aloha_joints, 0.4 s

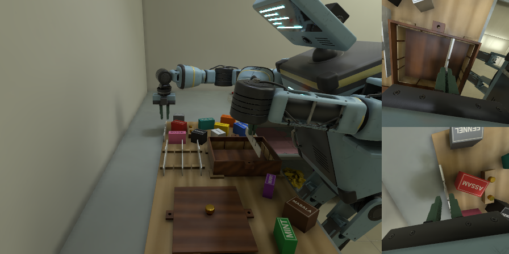R joints 107 36 -79 53 80 -93 -74, 645 -366 97, 0 -2 -100, -100 0 0, 19. L joints 119 -2 -89 115 94 -87 27, 275 -83 138, 1 -4 -100, -100 0 -1, 3. Torso joints 435. Base. Camera 558 754 511, -4 -92 -39, -100 4 2
[2.077, -0.029, -1.554, 2.007, 1.644, -1.513, 0.465, 0.03, 1.872, 0.621, -1.377, 0.922, 1.403, -1.624, -1.286, 0.18, 0.435, 0.000, 0.000, 0.000]

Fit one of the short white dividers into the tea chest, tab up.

[2.066, -0.036, -1.569, 1.999, 1.628, -1.505, 0.464, 0.04, 1.872, 0.621, -1.377, 0.923, 1.403, -1.624, -1.286, 0.18, 0.435, 0.000, 0.000, 0.000]
